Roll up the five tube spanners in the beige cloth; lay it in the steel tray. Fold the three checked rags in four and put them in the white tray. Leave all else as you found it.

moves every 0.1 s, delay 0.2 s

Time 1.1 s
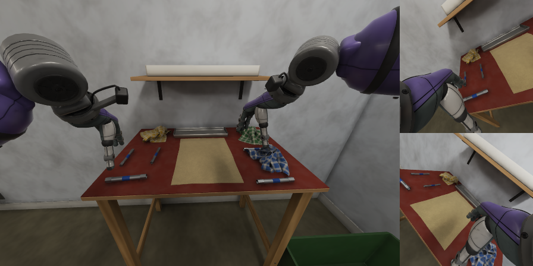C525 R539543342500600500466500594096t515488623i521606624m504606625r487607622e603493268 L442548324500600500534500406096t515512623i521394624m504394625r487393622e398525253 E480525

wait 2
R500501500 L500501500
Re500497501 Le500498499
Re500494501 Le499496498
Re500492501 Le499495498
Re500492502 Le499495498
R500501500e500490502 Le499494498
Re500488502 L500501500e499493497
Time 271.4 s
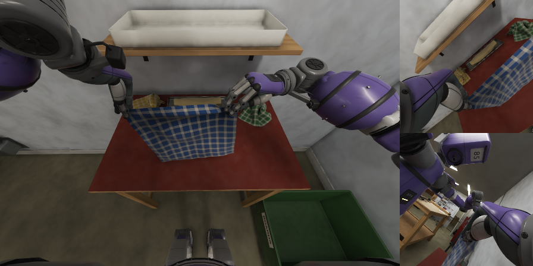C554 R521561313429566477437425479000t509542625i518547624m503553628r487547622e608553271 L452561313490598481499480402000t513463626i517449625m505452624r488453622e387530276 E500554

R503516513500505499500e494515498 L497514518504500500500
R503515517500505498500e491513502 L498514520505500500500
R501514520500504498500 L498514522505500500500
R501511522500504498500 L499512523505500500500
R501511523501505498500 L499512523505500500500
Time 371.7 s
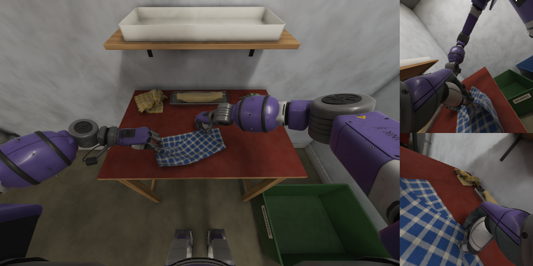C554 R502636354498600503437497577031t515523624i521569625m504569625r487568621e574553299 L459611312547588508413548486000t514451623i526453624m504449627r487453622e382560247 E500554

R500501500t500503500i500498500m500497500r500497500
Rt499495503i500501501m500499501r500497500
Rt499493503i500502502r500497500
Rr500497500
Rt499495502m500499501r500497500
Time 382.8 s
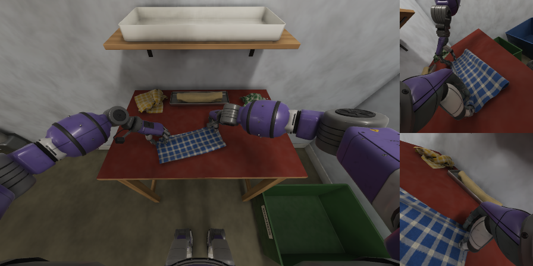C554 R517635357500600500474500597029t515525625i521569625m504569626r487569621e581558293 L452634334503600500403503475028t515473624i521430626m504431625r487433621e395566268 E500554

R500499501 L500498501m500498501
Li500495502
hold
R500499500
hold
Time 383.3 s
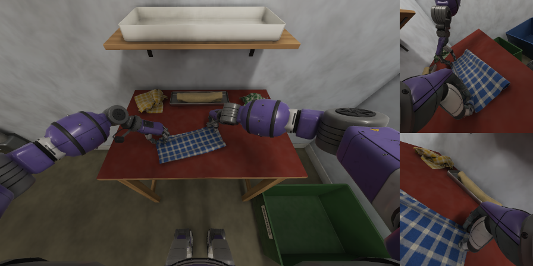C554 R517635358500600500474500597029t515525625i521569625m504569626r487569621e581558293 L452633334503600501403503475024t515472624i521433626m504433625r487432621e395566268 E500554

R500500500
R500499500 L500499500
R500495499 L500495500
R501490499 L500490501
R501485499 L501484502
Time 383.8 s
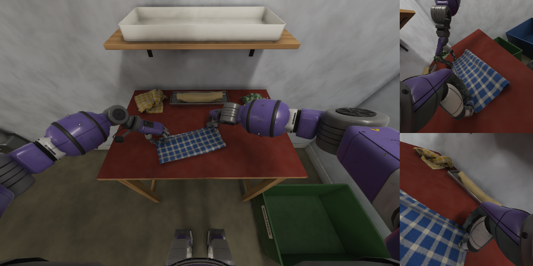C554 R517634358500600500474500597029t515525625i521569625m504569626r487569621e581558293 L452633334503600500403503475025t515473624i521433626m504433625r487432621e395566268 E500554

R501482500 L501481503
R501484500 L501483503
R500489499 L500489501
L500495500
R500498500
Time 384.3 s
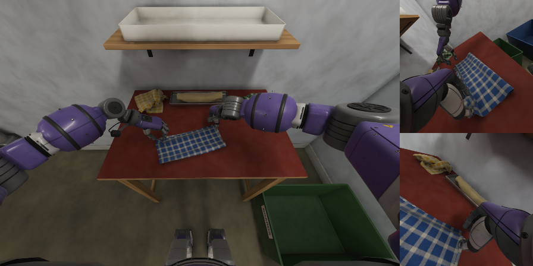C554 R518627357500600500474500597029t515525625i521569625m504569626r487569621e584555293 L452625335503600501403503475025t515473624i521433626m504433625r487432621e393563269 E500554

hold
hold
R503498494 L501494507t500504500i500497500m500497500r500497500
R506496487 L503489513t500505500i500496500m500496500r500496500
R509494480e517494492 L510485518
R511494474 L517487519
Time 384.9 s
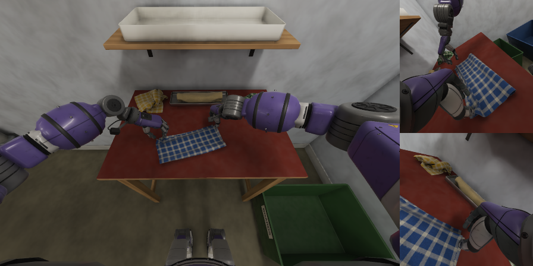C554 R518625355500600500474500597029t515525625i521569625m504569626r487569621e585554293 L453623337503600501403503475028t515475624i521431626m504431625r487431622e393563269 E500554

R511496470 L526490518
R510501469 L533495513e518501519
R509505468 L538499511e520502519
R508508469 L539500510
R506508475 L540500509
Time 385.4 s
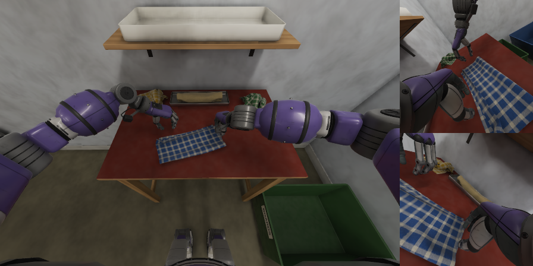C554 R523623341500600501474499597029t515525625i521569625m504569626r487569621e594553287 L465618345503600500403503475034t514478624i521429626m504429625r487428622e401563278 E500554

R504505483 L539500509
R502503490 L539502510
L538504509
L539506509
L538509509
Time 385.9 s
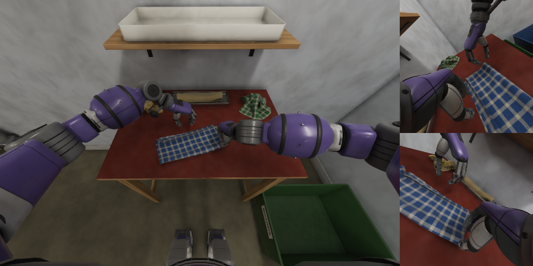C554 R526626331500600500474500597029t515525625i521569625m504569626r487569621e600555281 L485619350503600500403502475034t514478624i521429626m504429625r487428622e414565288 E500554

L538509509500499501500
L538509508
L539509508
L537510508500500501500
L530508507
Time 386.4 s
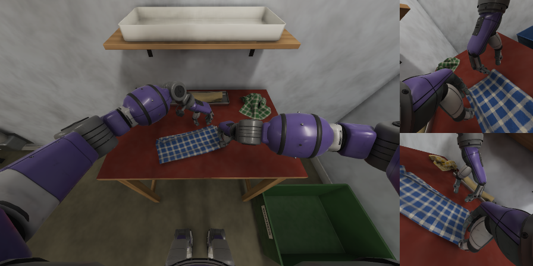C554 R526626332500600500474500597029t515525625i521569625m504569626r487569621e599555281 L503623354502600500403501474034t514478624i521429626m504429625r487428622e432567295 E500554

L521505505501500501500
L511502502
L504501501
Le499497501
hold
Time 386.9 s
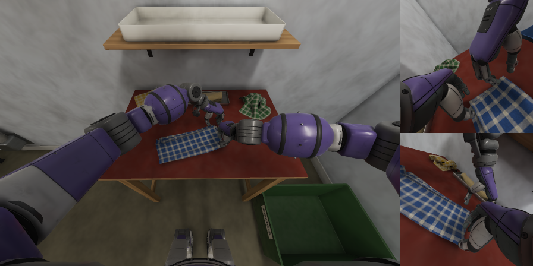C554 R526626332500600500474500597029t515525625i521569625m504569626r487569621e599555281 L517626357500600500403500475034t514478624i521429626m504429625r487428622e446566298 E500554

hold
R500503500t500498500i500501501m500501500r500502500 L500503501t501497500i500504500m500503500r500503500
R500505500499500500500t500497500i500503501m500503500r500503500 L499505503t501495500i500505500m500505500r500505500
R500508501i500502500 L499508506m500505500
R500511501499500500500 L500510508t500499500i500503499m500501500r500503500
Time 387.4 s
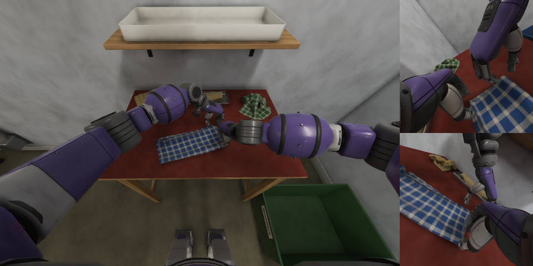C554 R526627332500600500474500597030t515524625i521569626m504569626r487570621e599555281 L517627358500600500403500474031t515477624i521431626m504430625r487429622e447566298 E500554

R500512500 L500511508t500493498i500506498m500502499
R500512500499500499500e495503503 L500512508t500501500i500501500m500501500
R500512501e495502503 L500512506t500493498i500504499m500503499
R500512501 L500512503t501487497i500507498m500504499
R500510500 L500511502t502482495i500510497m500505498
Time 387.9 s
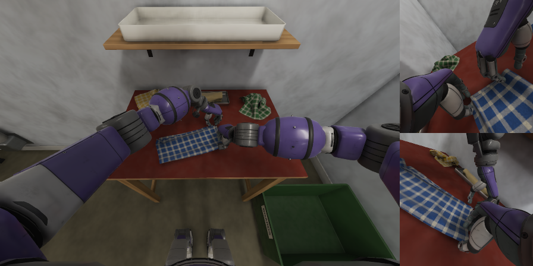C554 R526632332501600498474502597034t515522625i521571625m504572626r487572622e598557281 L517632361500600500403500475021t515471623i521436625m504434625r487433622e453566298 E500554

R500507500 L500509501t500505502i500497501m500499501r500502500
Li500491502m500497501r500501500
Lr500499500
R500502499 Li500496501r500499500
Ri500501500 Lt499505501
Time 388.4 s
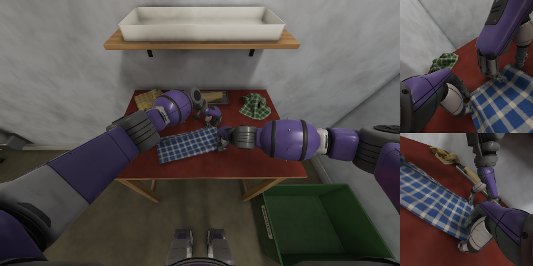C554 R526636332501600498474502597034t515522625i521571625m504571625r487572622e596559282 L517636362500600500403500474017t516468623i521437625m504435625r487435621e459565298 E500554

Rm499500500
Rt500508499i500496500m500495500r500495500 Lt499504501
R501501498501500501500t500507499 Lt499504501
R501501496r500495500
R501501495t500504500i500496500m500495500r500495500
R501501496500500500500i500496500m500495500r500495500
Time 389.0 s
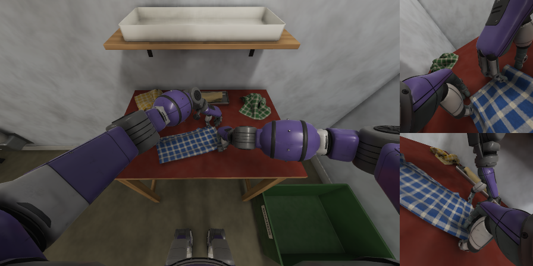C554 R526636332501600499474501597029t515525625i521569625m504570625r487569622e597559281 L517636362500600500403500475022t515472624i521434625m504435625r487433622e459565298 E500554

R501501496t500503500i500496500m500495500r500495500 L499502500
R501501496t500504500i500495500m500495500r500495500
R501501496t500504500i500495500m500495500r500495500
R502501496t500504500i500495500m500495500r500495500
R502501496t500504500i500495500m500495500r500495500
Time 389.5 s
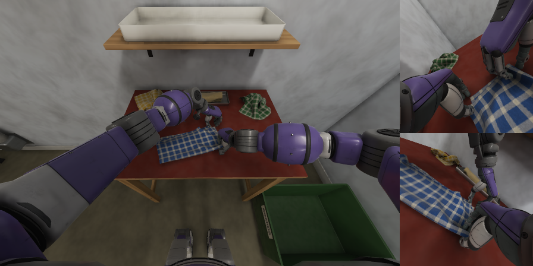C554 R526636330500600500474500597016t515532624i521564625m504563625r487561622e598559280 L517636362500600500403500474023t515472625i521434625m504435625r487433622e459565298 E500554

R502501496t500504500i500494500m500494500r500495500 Lt499503500
R501501497t500505500i500493500m500494500r500495500
R501502498t500506499i500495499m500494499r500495500
R501502498t500507500i500498499m500493499r500495500
Rt501507500m500497499r500495500
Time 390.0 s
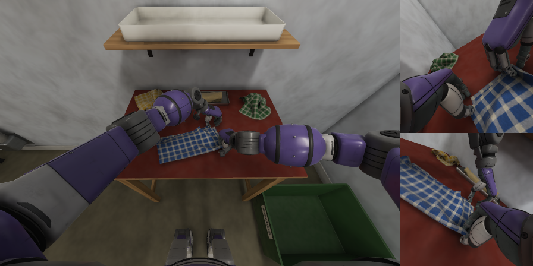C554 R526636329500600500474500597007t515536625i521559627m504557626r487553622e599559279 L517636362500600500403500474023t515473624i521434625m504435625r487433622e459565298 E500554

Rt501508499
Rt501508498i500495499m500495498r500499500
Rt502515494i499491497m500492497
Rt503522491i499486495m501490496 Lt498502500
Rt503525489i499486494m501489495
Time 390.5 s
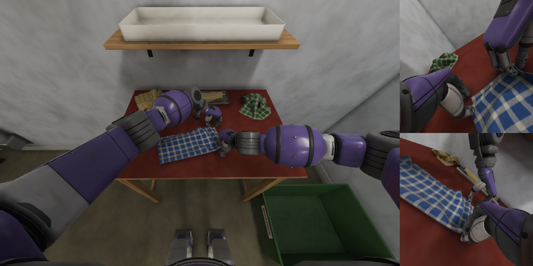C554 R526636328500600500474500597003t514539626i521558626m504556627r487547622e599559279 L517636362500600500403500474023t516473624i521434625m504435625r487433622e459565298 E500554

Lt497502500
Lt497503500i500498500m500498500r500499500
L499499500t497506500i500496500m500496500r500497500
L499496499
Ri498487495 L498494497
L498493493t501499500r500499500
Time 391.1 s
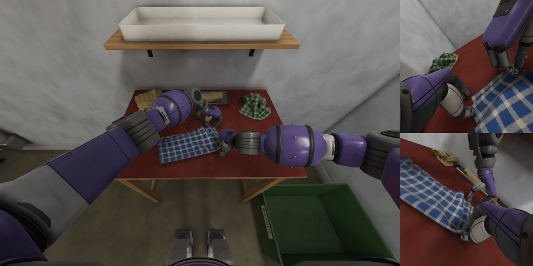C554 R527636328500600500474499597000t515541625i522556625m504556627r487548622e599559279 L517636362500600500403500474027t514475624i521433625m504433625r487432622e459565298 E500554

L497495490t502498500
L496497487
Rm500493497 L496501488
L496505489
L498506493500500499500t500499500
